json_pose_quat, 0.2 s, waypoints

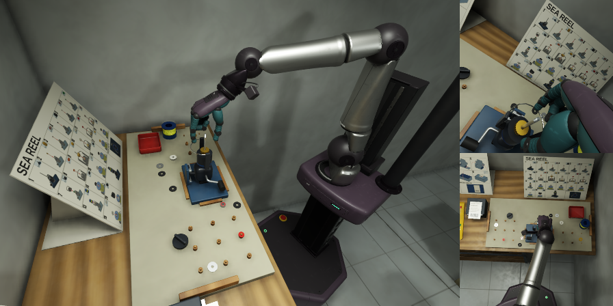R 492 -231 1067, 5 6 -100, 94 -35 2, 31, tips 15 16 126, 14 80 127, 6 44 74, -10 40 66, -22 39 59. Base. Camera 809 232 1484, -52 -57 -64, -79 61 9
{"arm": {"position": [0.492, -0.231, 1.067], "rotation": [0.010, -0.821, -0.569, -0.036], "gripper": 0.031, "thumb": [0.015, 0.016, 0.126], "index": [0.014, 0.080, 0.127], "middle": [0.006, 0.044, 0.074], "ring": [-0.010, 0.040, 0.066], "little": [-0.022, 0.039, 0.059]}, "base": [0.000, 0.000, 0.000]}

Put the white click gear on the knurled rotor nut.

{"arm": {"position": [0.491, -0.231, 1.067], "gripper": 0.065, "thumb": [0.016, -0.012, 0.123], "index": [0.015, 0.102, 0.125]}}
